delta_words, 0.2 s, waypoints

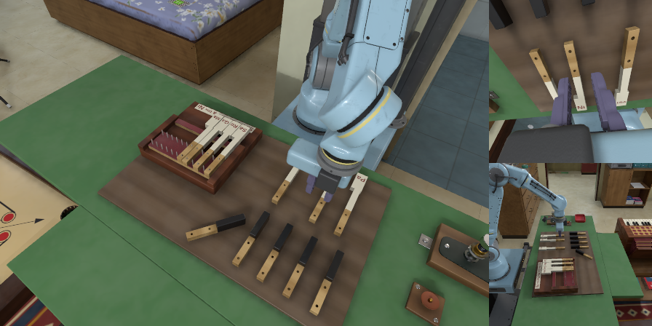R 151 446 307, 0 100 0, -85 0 53, 23. Camera 520, 1 76 65, 100 -1 0

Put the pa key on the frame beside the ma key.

R right 36 down 14 near 16 tipaway 0
